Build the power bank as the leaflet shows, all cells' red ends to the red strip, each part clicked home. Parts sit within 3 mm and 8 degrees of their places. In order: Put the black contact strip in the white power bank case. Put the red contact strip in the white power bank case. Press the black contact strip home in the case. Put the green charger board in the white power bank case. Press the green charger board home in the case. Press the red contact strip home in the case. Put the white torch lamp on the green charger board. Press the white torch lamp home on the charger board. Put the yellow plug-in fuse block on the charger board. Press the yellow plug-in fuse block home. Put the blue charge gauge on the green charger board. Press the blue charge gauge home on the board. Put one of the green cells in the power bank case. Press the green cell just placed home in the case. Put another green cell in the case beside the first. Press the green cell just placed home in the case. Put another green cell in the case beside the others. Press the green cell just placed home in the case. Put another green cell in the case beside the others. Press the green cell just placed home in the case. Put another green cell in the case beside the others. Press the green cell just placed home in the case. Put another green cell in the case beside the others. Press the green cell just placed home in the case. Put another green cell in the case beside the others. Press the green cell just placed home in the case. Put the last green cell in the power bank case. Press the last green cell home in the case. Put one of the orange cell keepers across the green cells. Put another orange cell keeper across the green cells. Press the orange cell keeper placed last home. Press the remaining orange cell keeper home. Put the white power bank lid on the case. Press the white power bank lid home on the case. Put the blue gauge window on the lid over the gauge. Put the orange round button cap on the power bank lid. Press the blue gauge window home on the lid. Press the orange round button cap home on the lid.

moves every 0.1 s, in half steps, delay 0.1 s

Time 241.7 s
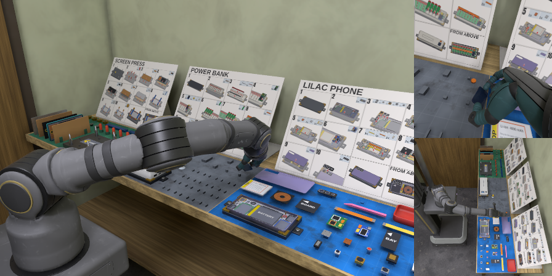C522 R527615473458584533577513563019t514517591i514561592m505537555e480555380

hold
R482468501497498497500
R460438503494494493500
R417430506489490485500e461414484
R377448509485486479500
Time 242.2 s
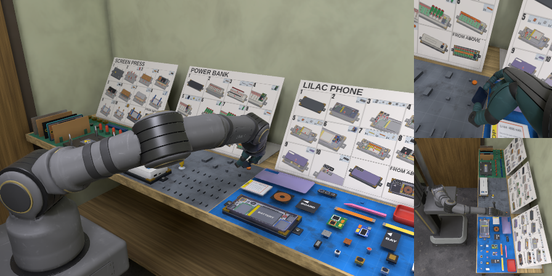C522 R525610473459586532576513564019t514517591i514561592m505537555e479551379

R348472510482482475500
R337488511481480472500
R333496510481480472500
R333500510482482471500
